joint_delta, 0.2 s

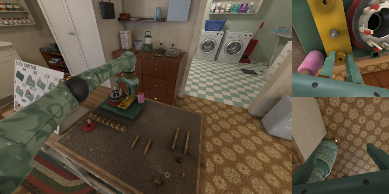R joints 145 76 -108 119 158 -132 93, 401 -363 233, -1 0 -100, 0 -100 0, 110. L joints 94 32 -70 48 114 -117 -154, 665 344 74, 0 0 -100, 46 89 0, 23. Torso joints 222. Base. Camera 197 35 469, 73 33 -60, 41 -91 0

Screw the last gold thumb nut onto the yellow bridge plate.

R500499500499500500500500 L498498500496497504501515 B500500500
